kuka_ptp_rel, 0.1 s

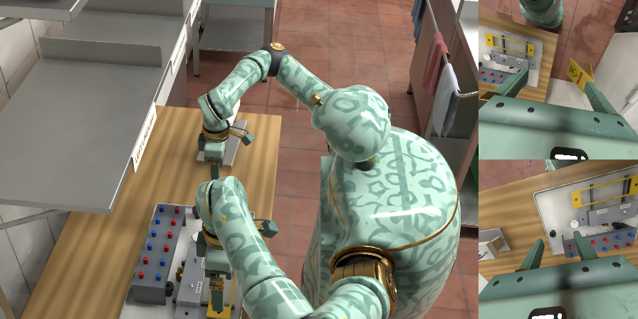R joints 110 50 -92 121 139 -113 108, 394 -199 231, -1 1 -100, 0 100 1, 58. L joints 157 53 -120 126 164 -109 98, 323 230 352, 0 1 -100, 0 100 1, 110. Torso joints 352. Base. Camera 233 870 1221, 7 -75 -66, -99 -11 2

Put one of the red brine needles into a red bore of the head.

R: PTP_REL {A1 -2.10, A2 -1.96, A3 0.18, A4 -4.51, A5 -2.37, A6 0.65, A7 -2.91}
R: GRIP(46.7)
